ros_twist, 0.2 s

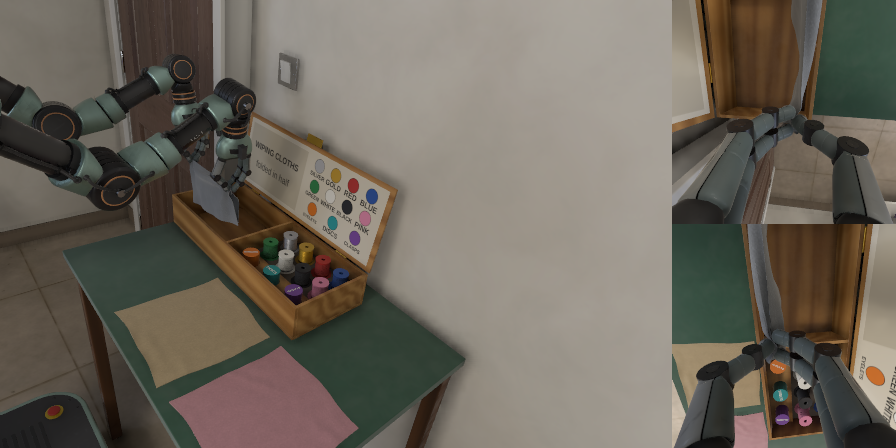R 618 -104 227, 9 15 -98, 100 -1 9, 0, tips 0 -19 143, 12 -4 144, -12 -5 144. L 619 101 227, 9 -16 -98, -100 0 -9, 0, tips 0 17 144, 12 4 144, -12 4 145. Base. Camera 83 -994 736, 63 60 -50, 74 -66 13

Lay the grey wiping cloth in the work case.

right_twist: {linear: {x: -0.001, y: -0.002, z: -0.025}, angular: {x: 0.00, y: 0.00, z: 0.00}}
right_gripper: {position: 0.000}
right_thumb: {thumb_x: 0.000, thumb_y: 0.000, thumb_z: 0.000}
right_index: {index_x: 0.000, index_y: 0.000, index_z: 0.000}
right_middle: {middle_x: 0.000, middle_y: 0.000, middle_z: 0.000}
left_twist: {linear: {x: 0.001, y: 0.001, z: -0.025}, angular: {x: 0.00, y: 0.00, z: 0.00}}
left_gripper: {position: 0.000}
left_thumb: {thumb_x: 0.000, thumb_y: 0.000, thumb_z: 0.000}
left_index: {index_x: 0.000, index_y: 0.000, index_z: 0.000}
left_middle: {middle_x: 0.000, middle_y: 0.000, middle_z: 0.000}
cmd_vel: {linear: {x: 0.000, y: 0.000}, angular: {z: 0.00}}
